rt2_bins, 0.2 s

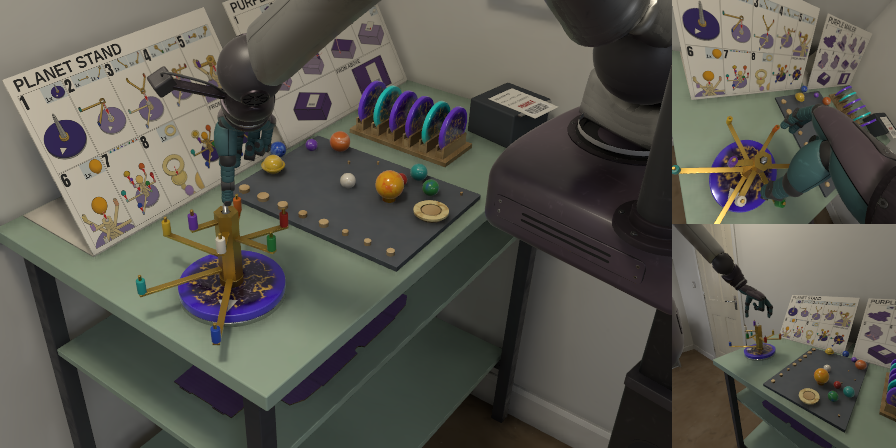R 481 281 201, 8 11 -99, 77 -63 0, 84, tips 15 -4 124, 24 94 126, 7 96 125, -10 40 66, -21 39 59. Base. Camera -308 833 764, 60 -57 -56, -69 -72 0

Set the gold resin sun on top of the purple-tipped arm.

0 142 108 147 129 132 163 82 128 133 128 128 125 128 128 122 128 128 128 128 128 128 128 128 128 128
